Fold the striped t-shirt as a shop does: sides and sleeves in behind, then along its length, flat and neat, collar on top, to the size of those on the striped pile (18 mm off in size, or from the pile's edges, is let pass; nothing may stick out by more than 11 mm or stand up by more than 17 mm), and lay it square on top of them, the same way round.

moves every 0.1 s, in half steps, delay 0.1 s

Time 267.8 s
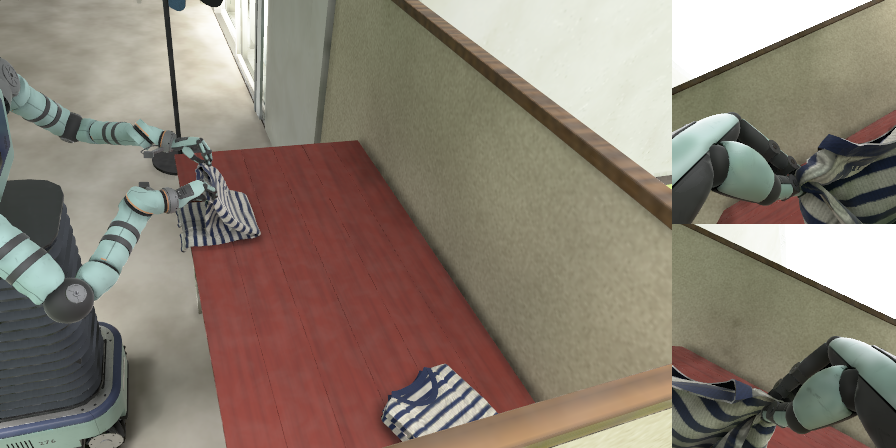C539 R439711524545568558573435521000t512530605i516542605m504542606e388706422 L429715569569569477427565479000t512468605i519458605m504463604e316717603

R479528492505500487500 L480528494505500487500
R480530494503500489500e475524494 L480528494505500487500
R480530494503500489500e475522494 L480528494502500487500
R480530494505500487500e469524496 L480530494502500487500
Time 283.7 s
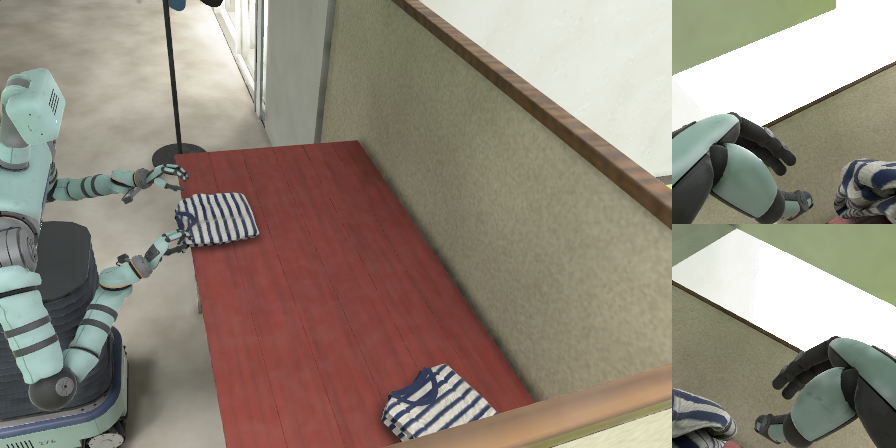C539 R425738508570531565533406509027t513520604i518559605m503559605e376758405 L408738574594531484468594490026t513480604i518441605m504441605e291770591

Le501508480
L497502500e501508480
Le501508480
Le502508482
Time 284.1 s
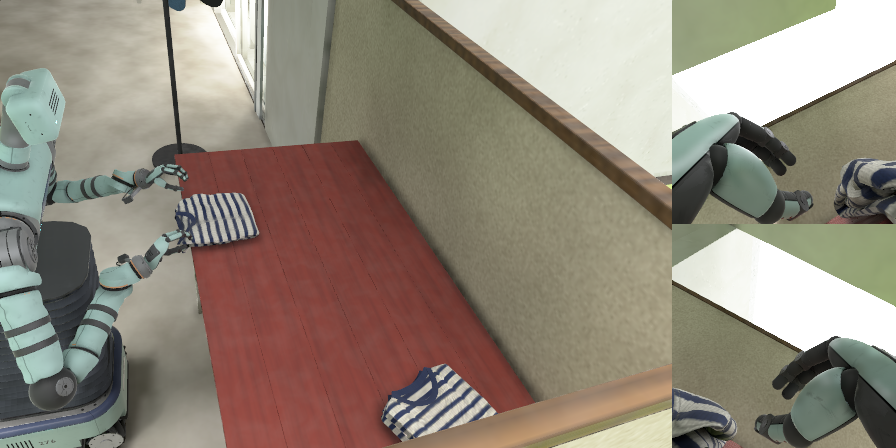C539 R425738508570531565533406509027t513520604i518559605m503559605e376758405 L408738574594531484467594490026t513480604i518441605m504441605e291771588

Le502506482
Le502506479
Le502506476
Le504508475
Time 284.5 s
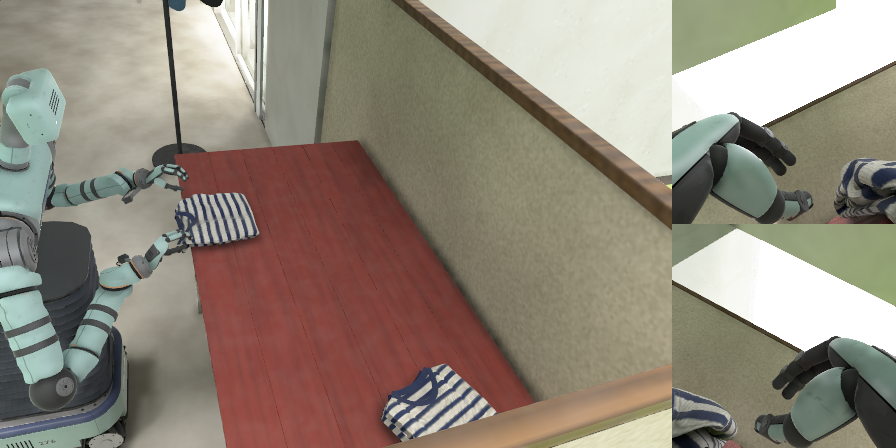C539 R425738508570531565533406509027t513520604i518559605m503559605e376758405 L408738574594531484467594490026t513480604i518441605m504441605e291773583

Le505510468
Le508512456
Rt500499500i500501500m500501500 Lt500501500i500499500m500499500e512514440
R496502498t500493500i500507500m500507500 Lt500507500i500493500m500493500
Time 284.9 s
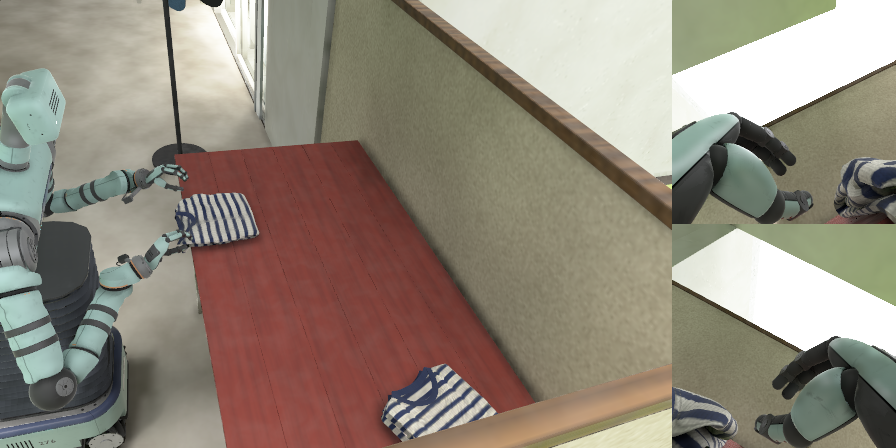C539 R425738508570531565533406509027t513520604i518559605m503559605e376758405 L408738574594531484467594490026t513480604i518441605m504441605e292775576

Rt500487500i500512500m500512500 L496502498t500512500i500488500m500488500
R494502497500500497500t500484500i500516500m500516500 L493502498501498499500t500516500i500484500m500484500
R492504494502498496500t500482500i500517500m500517500 L490504495501496499500t500518500i500483500m500483500
R490506490502498496500t500482499i500515500m500517500 L486504494503496497500t500518499i500485500m500483500
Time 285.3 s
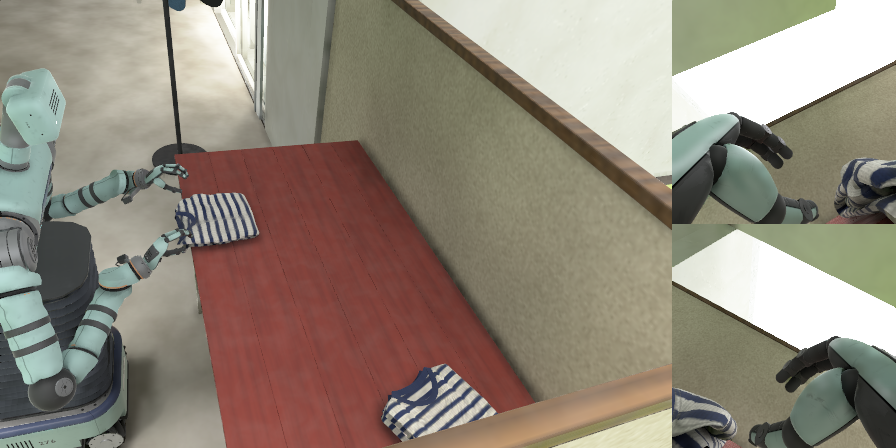C539 R424738507570530565532406509049t513509605i518571605m503571605e375758404 L407739574594531485468594490049t512491604i518430606m504429606e292776571

R488506487502498496500t500486498i500510499m500513500 L483504494504496496500t500514498i500489499m500487499
R485506490503498494500i500507499 L480506494504494496500t500508499i500493499
R485508490504496493500t500497499 L480506491503494494500
R488510490504496493500 L480508491503492494500
